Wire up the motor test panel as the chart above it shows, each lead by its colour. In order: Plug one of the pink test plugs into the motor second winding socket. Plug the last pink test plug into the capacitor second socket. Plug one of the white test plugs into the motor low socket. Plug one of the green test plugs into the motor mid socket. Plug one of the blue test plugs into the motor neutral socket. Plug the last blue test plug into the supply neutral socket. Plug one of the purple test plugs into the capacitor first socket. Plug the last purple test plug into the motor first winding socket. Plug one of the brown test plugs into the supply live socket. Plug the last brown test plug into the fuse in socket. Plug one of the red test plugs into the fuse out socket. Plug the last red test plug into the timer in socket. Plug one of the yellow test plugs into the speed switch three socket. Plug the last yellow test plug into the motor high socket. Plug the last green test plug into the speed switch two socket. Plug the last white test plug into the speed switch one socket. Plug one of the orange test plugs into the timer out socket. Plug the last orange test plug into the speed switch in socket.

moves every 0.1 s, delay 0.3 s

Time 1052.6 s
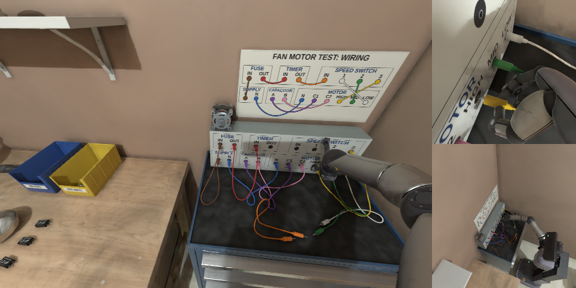C538 R608632371478575563589542482002t513528590i517547592m506538553r492537547e583557281 E506538

R498498504503501482500
R498498503501501482500
R498497503500500483500
R498498503499500486500
hold
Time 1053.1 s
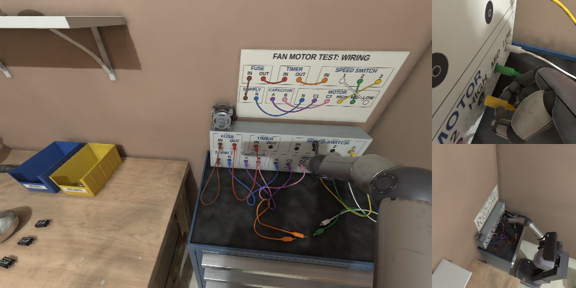C538 R608631372500575566597517481002t512528590i516547592m506538553r492537547e571552287 E506538

hold
hold
hold
R499498504500500504500t505517491i504483489
R499498506501500510500t505518490i504483488
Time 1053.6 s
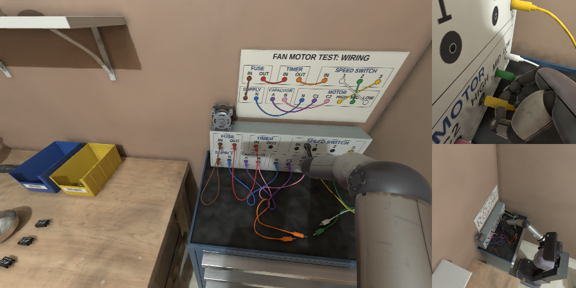C538 R609631372509575566598505481002t512528590i516547592m506538553r492537547e566553290 E506538

R499499507501500516500
R499499507502500519500
R499499507502500520500
R499498507503500521500
R499498508503499521500
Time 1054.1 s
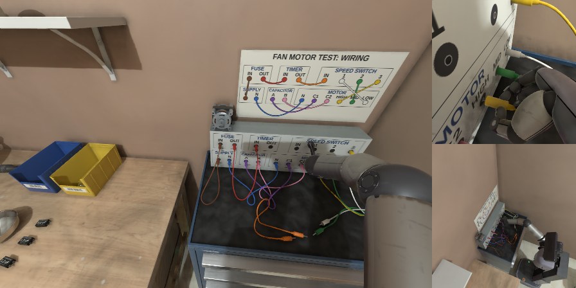C538 R609631373501575566597517480001t511529590i515547592m506538553r492537547e570554289 E506538

R499498508503499519500
R499498508501499507500
R498499507500500493500
R497498506499500482500e474491515
R497498506498500478500e466492519
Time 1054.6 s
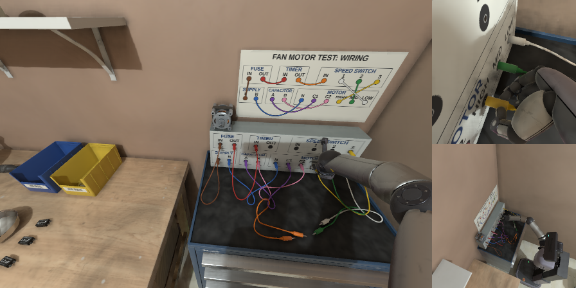C538 R608631374480570568588544481001t511529590i515547592m506538553r492537547e581558283 E506538

R498498506498499477500
R498498506498499478500
R498498506499499484500
hold
R499498506500500496500
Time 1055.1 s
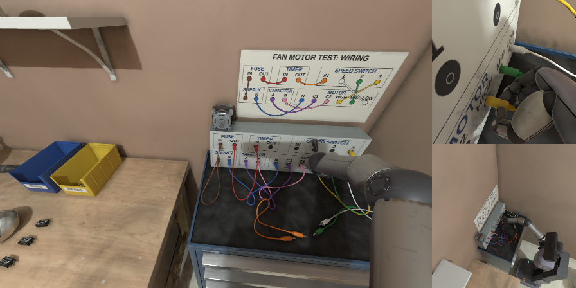C538 R609631374497575566596520480001t511529590i515547592m506538553r492537547e573555288 E506538

hold
hold
hold
R498498501t505516491i503484489m500500501r500499500
R498498496t504509496i502493495m500499504r500498503
